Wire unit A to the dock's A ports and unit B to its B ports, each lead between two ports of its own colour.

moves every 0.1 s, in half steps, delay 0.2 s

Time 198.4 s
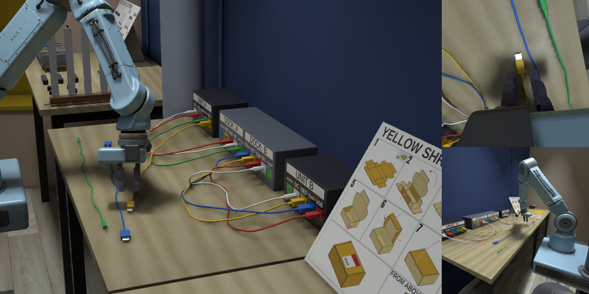C519 R450648591501597474400499494022e409539642

R500524500
R500512500
R500504500
hold
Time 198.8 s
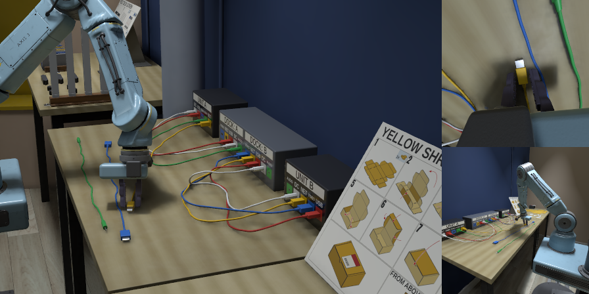C519 R450654590501597474400499494022e413542640

hold
R500500500500500500478
hold
hold
hold
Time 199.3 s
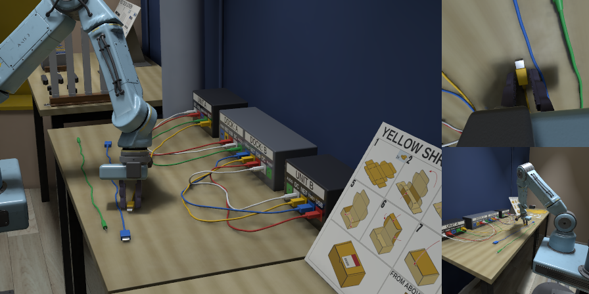C519 R450654590501597474400499494017e413542640

hold
hold
hold
hold
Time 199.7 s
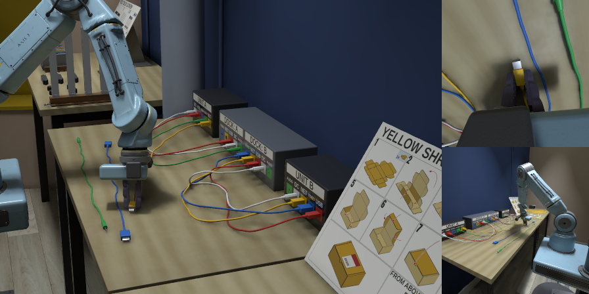C519 R450654590501597474400499494014e413542640

R501476503500498500500
R503450507500494500500
R506434519500480500500
R511434530500468500500
R515444542498464499500
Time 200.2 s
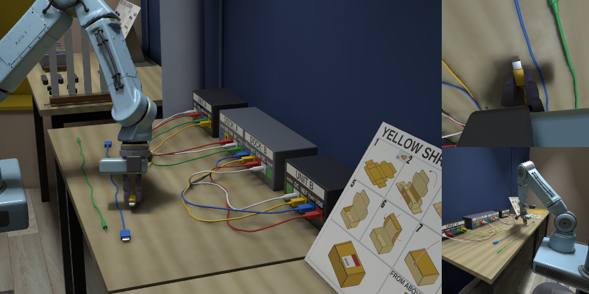C519 R451647592502597474400500490014e407537642

R521458554500462500500
R525474566500462500500
R528486573500462500500
R529496578500464500500
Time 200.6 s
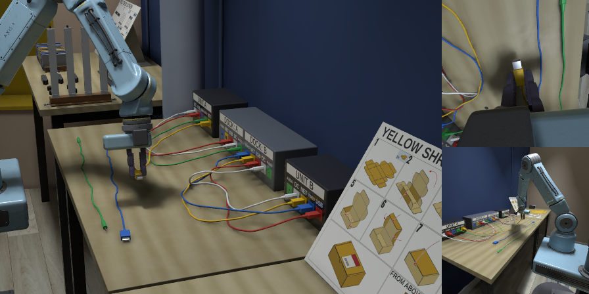C519 R455636604510597476408500460014e398531644

R529500581500464500500
R528500583500462500500
R529500581500462500500
R528502583500462500500
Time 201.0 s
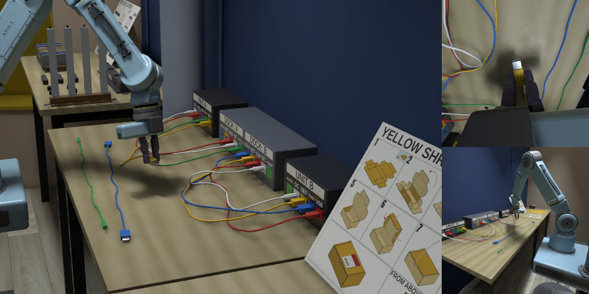C519 R461635619516596479421499439014e396530649

R528502583501464498500
R530500584501462498500
R530500584500462500500
R528500583500462500500
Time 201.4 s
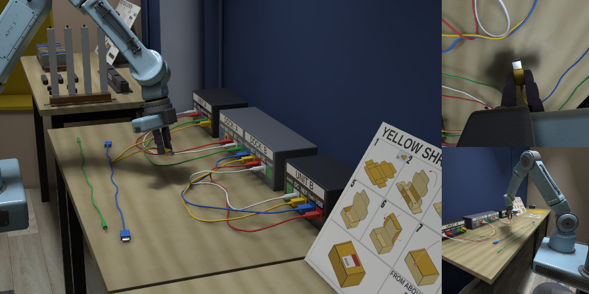C519 R467635637521596484441500419014e396532652

R529500581500464500500
R529500581500464500500
R528502583501462498500
R527500581501462498500
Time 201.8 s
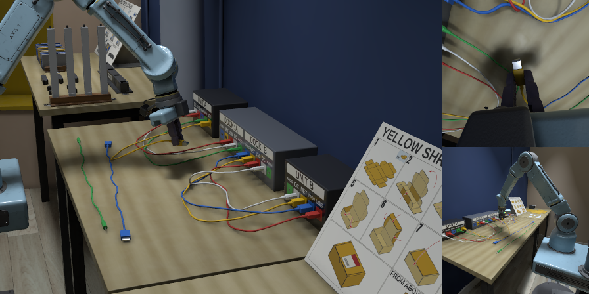C519 R474635657525596491469499405014e398534656

R528500583500462500500
R528500583500462500500
R528502580500464500500
R528508573501464498500
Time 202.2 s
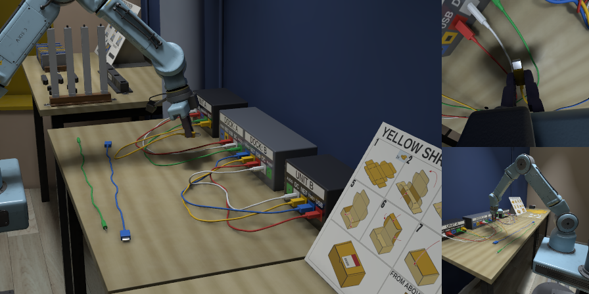C519 R479635673527596498494499400014e402538659

R528520561501466498500
R531534543500468500500
R531544529500470500500
R532538520503476499500
